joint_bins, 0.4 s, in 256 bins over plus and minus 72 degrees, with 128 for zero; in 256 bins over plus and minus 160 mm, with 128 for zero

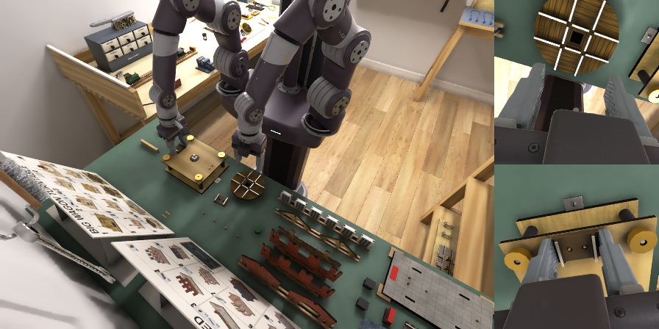R joints 8 10 37 112 2 20 79, 355 -228 837, 0 1 -100, -100 -1 0, 45. L joints -28 -1 34 117 0 30 36, 304 61 892, -1 0 -100, 16 -99 0, 64. Torso joints 640. Base. Camera 731 349 1508, -52 -36 -77, -58 82 1

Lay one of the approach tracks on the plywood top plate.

128 128 128 128 127 128 129 150 129 133 128 123 128 128 127 174 128 128 128 128
